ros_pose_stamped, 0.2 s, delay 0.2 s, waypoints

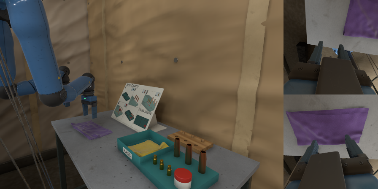R 409 25 99, 0 0 -100, 9 -100 0, 80. L 360 248 138, 0 0 -100, -16 -99 0, 46. Base. Camera -63 -849 399, 72 67 -18, 68 -73 0
right_pose: {position: {x: 0.4093, y: 0.0253, z: 0.0986}, orientation: {x: -0.999, y: -0.046, z: -0.001, w: 0.001}}
right_gripper: {position: 0.0803}
left_pose: {position: {x: 0.3603, y: 0.2480, z: 0.1385}, orientation: {x: 0.997, y: -0.080, z: 0.000, w: 0.002}}
left_gripper: {position: 0.0458}
base: {forward: 0.0000, left: 0.0000, turn_left: 0.000}

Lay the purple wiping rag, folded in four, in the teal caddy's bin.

right_pose: {position: {x: 0.4054, y: 0.0354, z: 0.1026}, orientation: {x: -0.999, y: 0.046, z: -0.002, w: 0.000}}
left_pose: {position: {x: 0.3452, y: 0.2613, z: 0.1505}, orientation: {x: 0.996, y: 0.085, z: 0.012, w: -0.002}}
base: {forward: -0.0001, left: 0.0004, turn_left: 0.001}
